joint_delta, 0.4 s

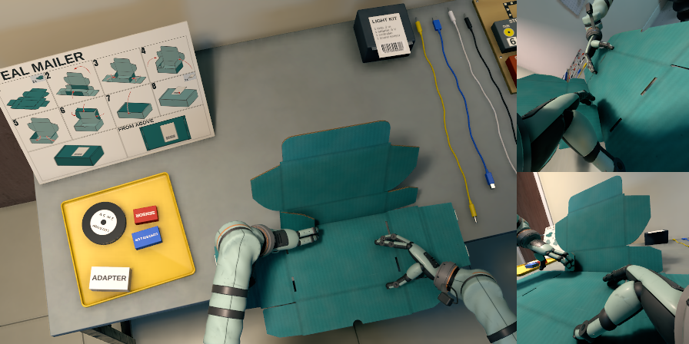R joints 1 18 -12 97 83 -43 13, 434 -116 813, 8 84 -53, 99 -2 13, 81, tips 17 -7 103, 18 89 104, 3 90 105. L joints 38 16 -17 73 84 -89 -46, 528 89 822, 19 -4 -98, -1 100 -4, 81, tips 13 31 89, 18 -110 89, 3 -111 90. Torso joints 285. Base. Camera 219 216 2143, 34 -8 -94, -23 -97 0

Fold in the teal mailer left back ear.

R502499498489494498502489t487503500i500500500m494484501 L548475473456518464555500t500500500i500500500m501500501 B500500500
